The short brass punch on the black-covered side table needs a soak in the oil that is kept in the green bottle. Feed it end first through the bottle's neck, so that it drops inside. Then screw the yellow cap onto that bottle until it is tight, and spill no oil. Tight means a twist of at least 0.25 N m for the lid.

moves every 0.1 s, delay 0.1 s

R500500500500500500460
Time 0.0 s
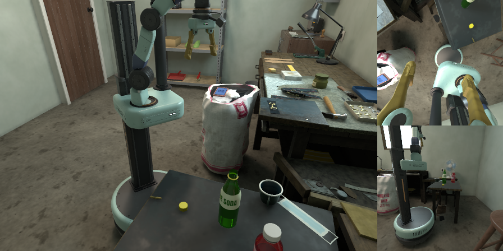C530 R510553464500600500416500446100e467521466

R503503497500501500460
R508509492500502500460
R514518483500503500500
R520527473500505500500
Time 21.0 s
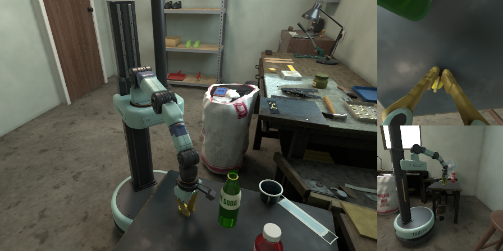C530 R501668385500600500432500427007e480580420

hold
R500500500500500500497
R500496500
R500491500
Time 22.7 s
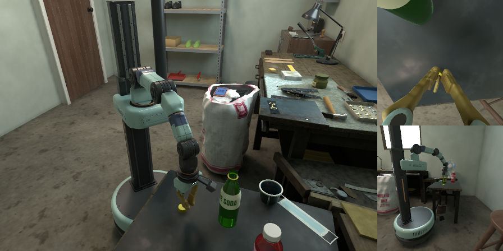C530 R501660384500600499431500427006e480570420

R515488470480503489500
R518479467477503487500
R520470468475503485500
R520463471474503485500
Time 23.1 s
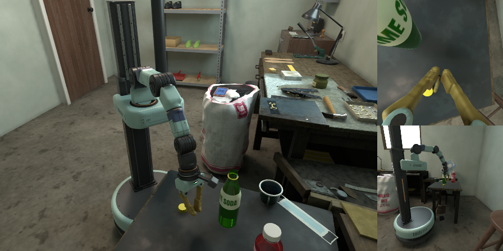C530 R508654372517595472428493431006e479563421

R519458476475502484500
R520453482475501483500
R520449488476501482500
R520448495476500482500
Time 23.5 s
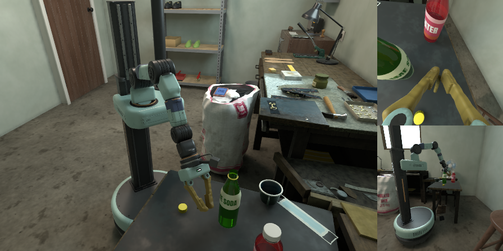C530 R517637362537572441423488437006e479554424

R521448502477498481500
R522450511478497480500
R523454519480495479500
R523463527482493480500
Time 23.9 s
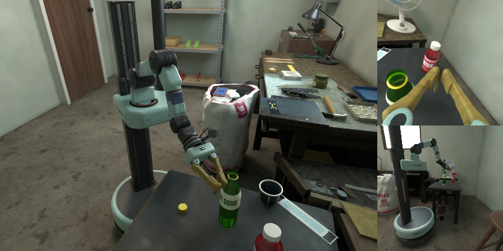C530 R525614364554536424421491440006e480548428

R523474530485492481500
R518488525490494486500
R511499518494495491500
R505504509497497495500
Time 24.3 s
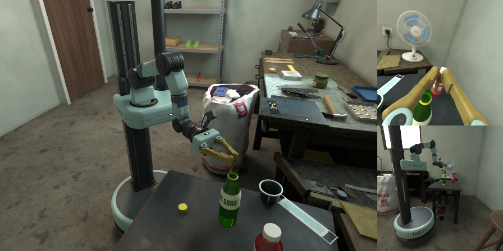C530 R533603374566507425425498434006e486551430

R502505502
hold
R500501500
hold
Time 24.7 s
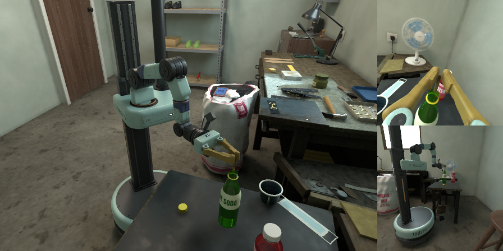C530 R535604378568500427427500432006e487555429

hold
R500501500
R500503500
R500507500500500501500
R500510500
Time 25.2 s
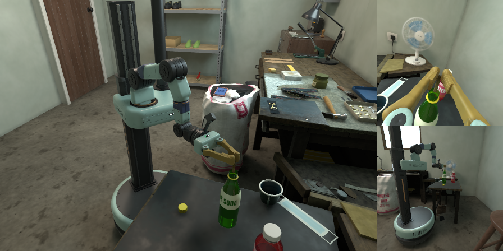C530 R535605378568500427427500432006e487555429

R500511500
R500512500
R500509500
R500506500500500500540
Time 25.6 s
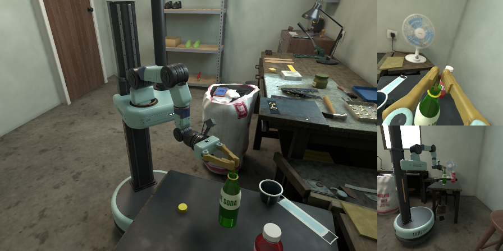C530 R535610378568500427427500432006e488559428

R500503500500500500540
R500501500500500500540
R500500500500500500540
R500500500500500500540
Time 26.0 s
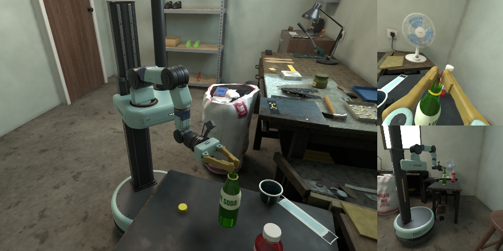C530 R535611378568500427427500432016e489561428

R500500500500500500522
hold
hold
hold
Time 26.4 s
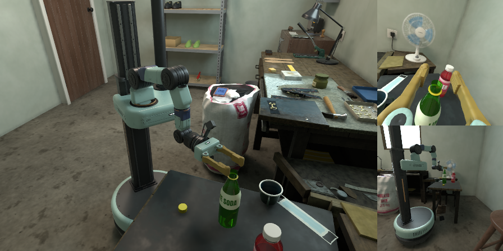C530 R535611378568500427427500432050e489561428

hold
hold
hold
hold
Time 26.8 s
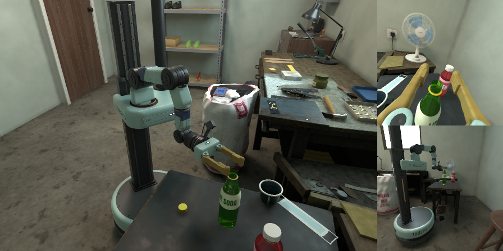C530 R535611378568500427427500432050e489561428

hold
R500504499
R501508499
R502514498
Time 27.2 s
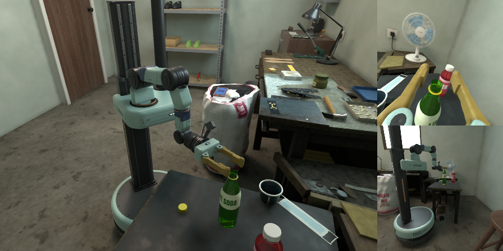C530 R535612378568500427427500432050e489562428

R503516497
R502515498
R501511499501500500500
hold
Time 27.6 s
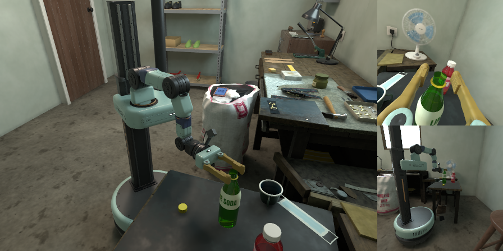C530 R537619377568500427427500432050e490568427

R500501500
hold
R500500500500500500462
hold
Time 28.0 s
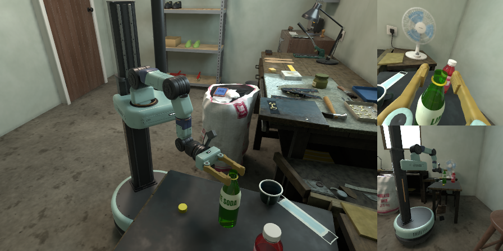C530 R537620377568500427427500432050e490569427

hold
hold
hold
hold
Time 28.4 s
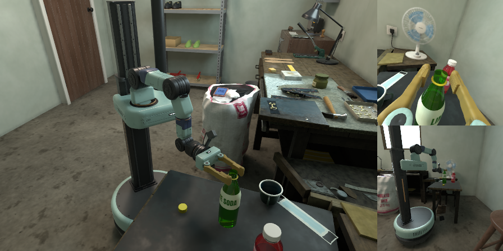C530 R537619377568500427427500432033e490569427

hold
hold
hold
R500498500
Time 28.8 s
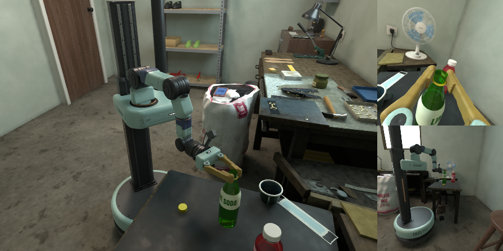C530 R537619377568500427427500432022e490569427

R500496500
R499493502
R498492506500499499500
R496493514499498499500
